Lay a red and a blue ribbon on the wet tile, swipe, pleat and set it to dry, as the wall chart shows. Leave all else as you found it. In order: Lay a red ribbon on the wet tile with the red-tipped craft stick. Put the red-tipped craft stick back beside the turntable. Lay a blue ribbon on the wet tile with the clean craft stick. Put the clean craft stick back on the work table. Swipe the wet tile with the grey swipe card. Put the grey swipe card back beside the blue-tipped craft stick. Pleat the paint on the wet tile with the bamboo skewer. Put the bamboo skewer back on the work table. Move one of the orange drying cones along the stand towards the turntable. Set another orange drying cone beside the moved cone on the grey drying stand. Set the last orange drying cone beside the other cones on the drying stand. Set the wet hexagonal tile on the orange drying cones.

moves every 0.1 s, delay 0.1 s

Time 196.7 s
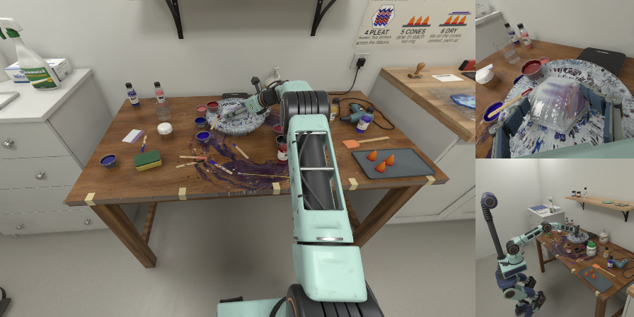C545 R494635462437559551563500577114e532563344 E496545

hold
hold
R500501500500500500490
hold
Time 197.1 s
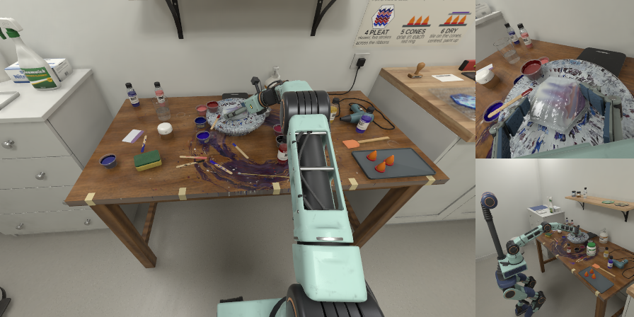C545 R494635462437559551563500578114e532563344 E496545

hold
hold
hold
R500500500
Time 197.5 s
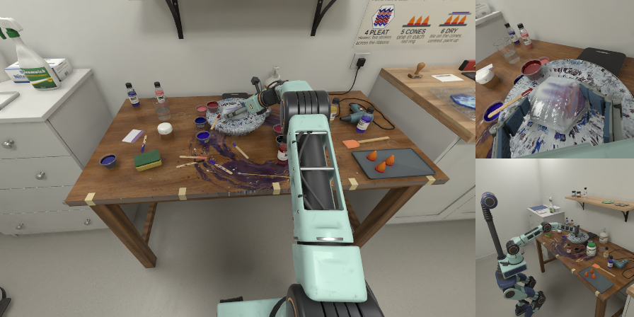C545 R494635462437559551563500577113e532563344 E496545

R500498500
R500494500
R500490500
R500484500
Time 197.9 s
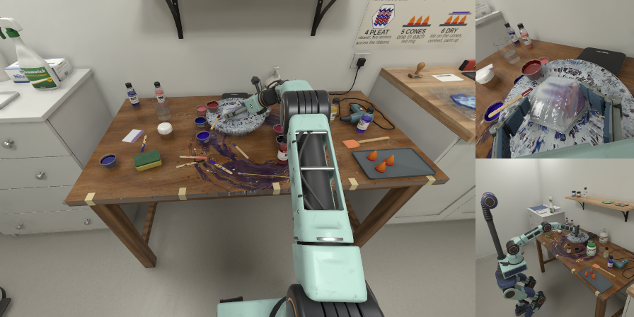C545 R494634462437559551563500577113e532562344 E496545

R500481500
R500482500
R500485501
R500488501
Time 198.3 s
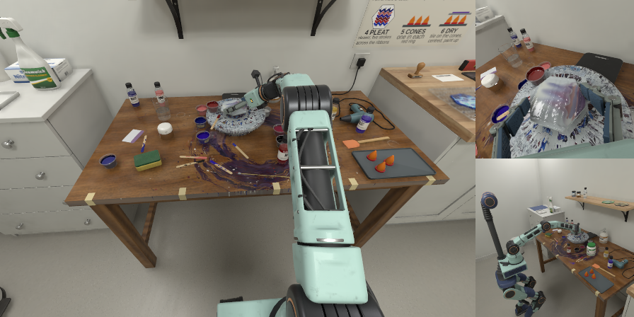C545 R494627462437559551563500577113e532559343 E496545

R500492500
R500496500
hold
hold
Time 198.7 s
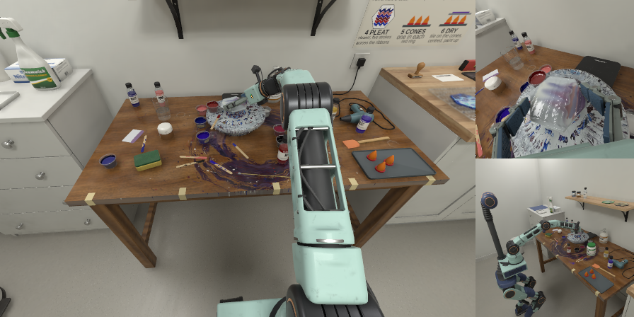C545 R494624462437559551563500578113e531558342 E496545

R504498498501502500500
R510497495501504500500
R519495490500507500500
R527495486499510500500
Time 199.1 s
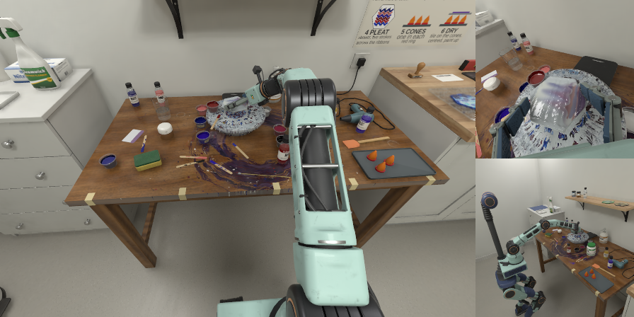C545 R496623461439558554566499576113e532554341 E496545

R534493482500513500500
R539492478500516500500
R543491476499517500500
R545491476499517500500
